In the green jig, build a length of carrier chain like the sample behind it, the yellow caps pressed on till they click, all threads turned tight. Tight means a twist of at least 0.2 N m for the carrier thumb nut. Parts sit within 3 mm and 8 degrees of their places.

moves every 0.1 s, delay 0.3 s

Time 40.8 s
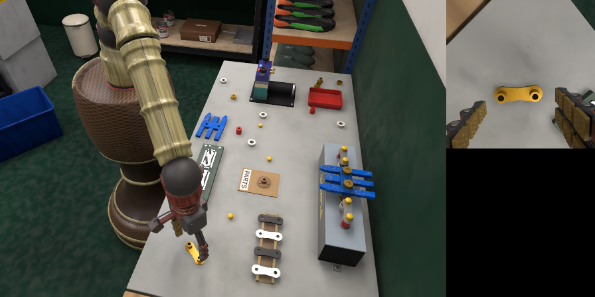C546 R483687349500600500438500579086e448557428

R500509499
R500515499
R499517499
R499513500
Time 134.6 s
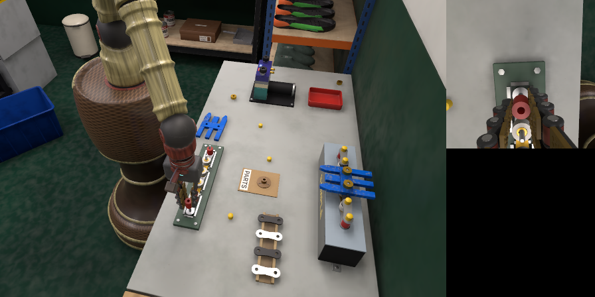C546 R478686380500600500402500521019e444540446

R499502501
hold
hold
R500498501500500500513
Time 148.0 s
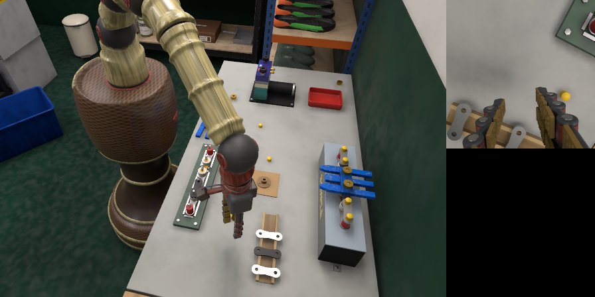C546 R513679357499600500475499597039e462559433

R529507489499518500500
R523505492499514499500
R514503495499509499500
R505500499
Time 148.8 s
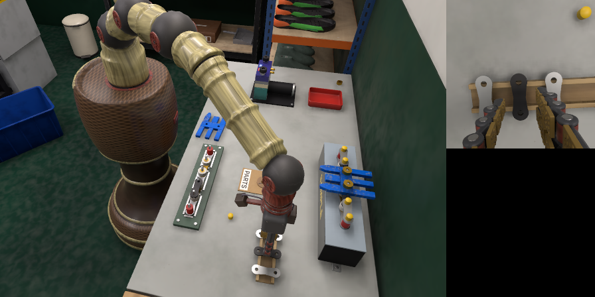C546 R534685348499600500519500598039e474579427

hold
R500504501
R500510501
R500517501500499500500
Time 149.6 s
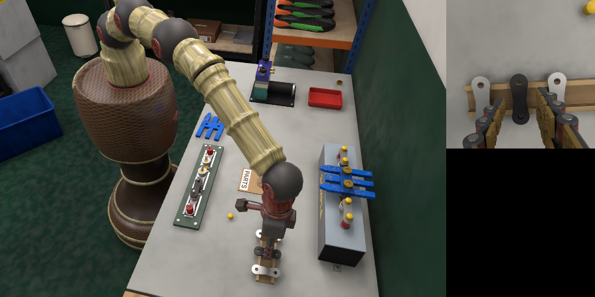C546 R534691348500600501518499598039e474583426

hold
R499498501499500500461
R499498501
hold
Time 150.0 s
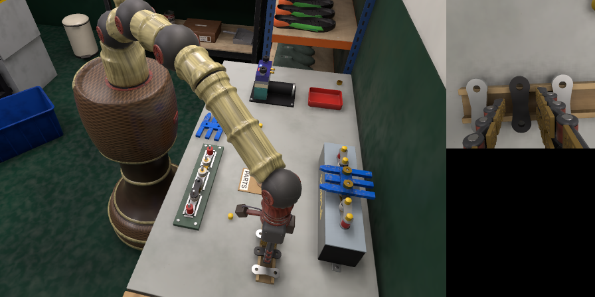C546 R534695347500600500518500598039e475586426

hold
hold
hold
hold
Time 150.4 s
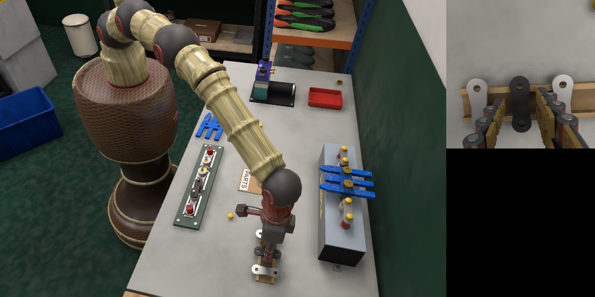C546 R534695347500600500518500598039e475586426

hold
hold
hold
hold
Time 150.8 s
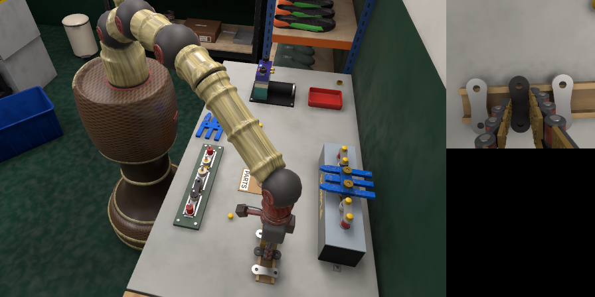C546 R534695347500600500518500598022e475586426

hold
hold
hold
R498497502
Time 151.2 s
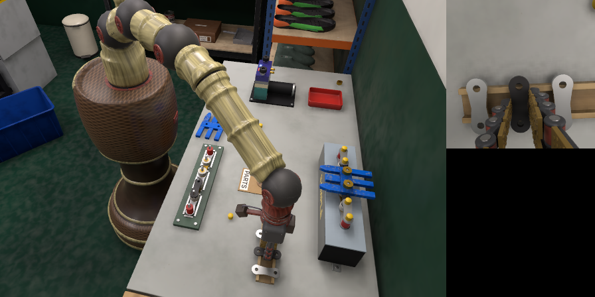C546 R534695347500600500518500598021e475586426

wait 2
R499497501
hold
R499496501
R499489502
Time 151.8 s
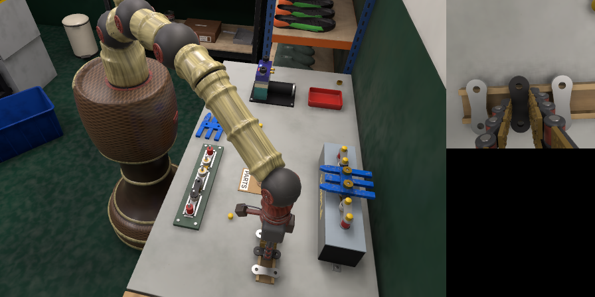C546 R534695347500600500518500598021e475585426

R497480505500502500500
R492472513500507500500
R486470521500512500500
R482473527500516500500
R480479530501518500500
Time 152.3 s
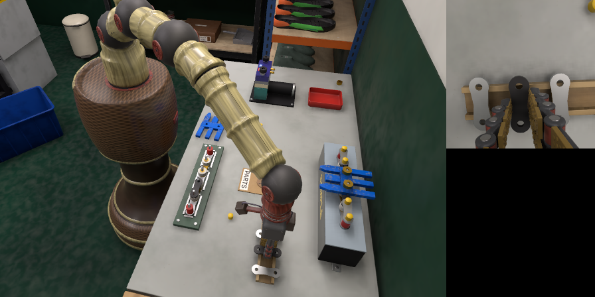C546 R534691348500600500519500598021e474582427

R480484531501519500500
R480487530501519500500
R480490530501519501500
R480493531501519501500
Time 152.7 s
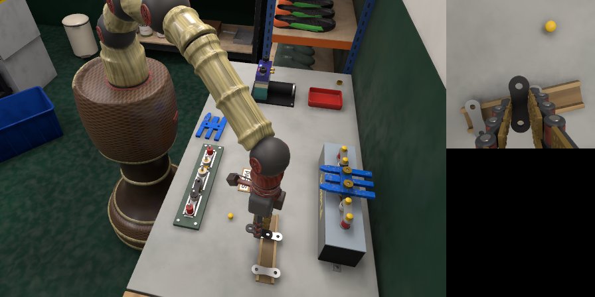C546 R527681358501600499540501592021e469564434

R480495531501519500500
R479495531501519500500
R479495530501519500500
R480496530501519500500
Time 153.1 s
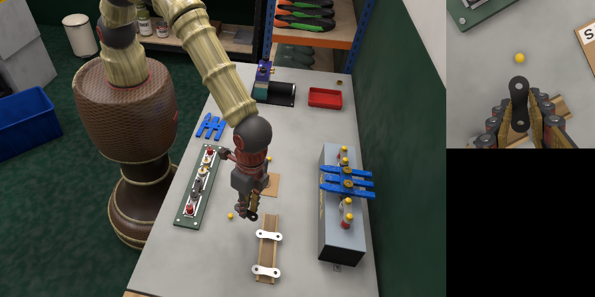C546 R519677371500600499565500576021e464551442

R480496531500519500500
R480496531500519501500
R480496531501519501500
R480496530501519500500
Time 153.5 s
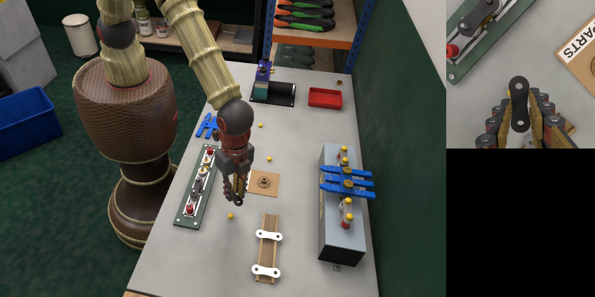C546 R510676383501600500584500555021e458542449

R480496530501519500500
R480496530501518500500
R480496530500518500500
R479496530500519500500
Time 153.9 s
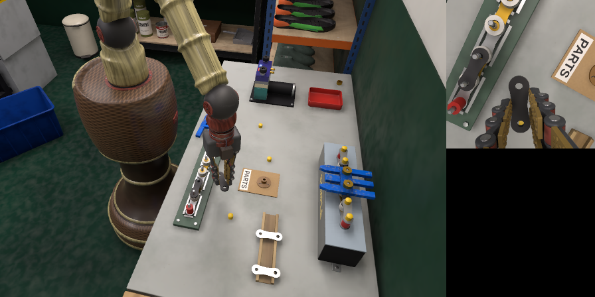C546 R502675396500600500596500529021e453535457

R480496530501519500500
R481497529501518500500
R485497522501514500500
R490497515501509501500
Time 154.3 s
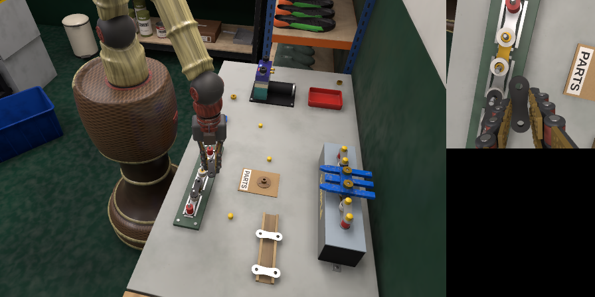C546 R493674409501600499600499501021e447529465

R495498508500504501500
hold
R499498501500500500500
R499498501
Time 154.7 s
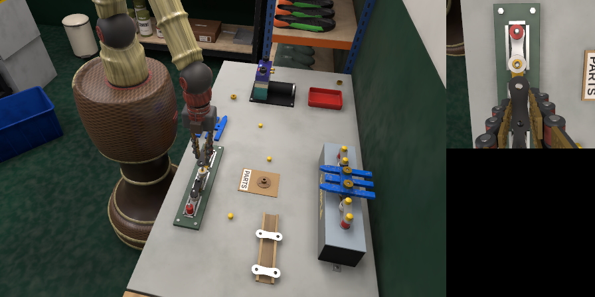C546 R487674418500600500598500480021e443525471

R499499502
R500501507
R502504512
R502507512
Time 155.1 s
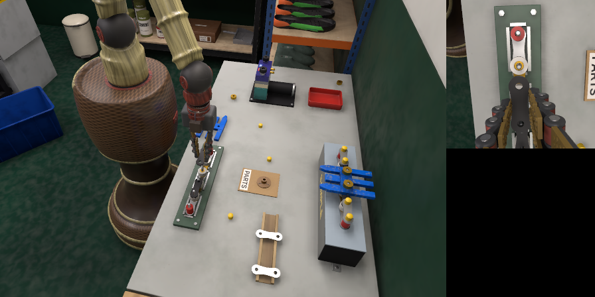C546 R487674418500600500598500479021e443525471

R501510509
R500510504
R499510502
R499514501
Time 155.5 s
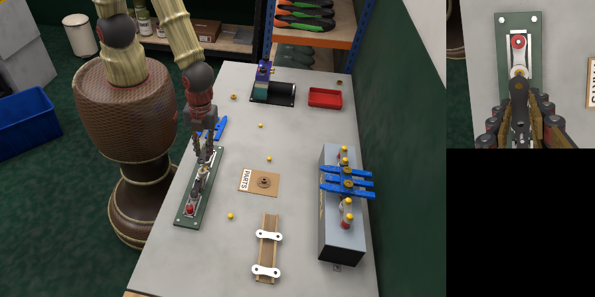C546 R488676422500600500598500479021e444525472

R499518501
R500516501
R500510501
R499504501
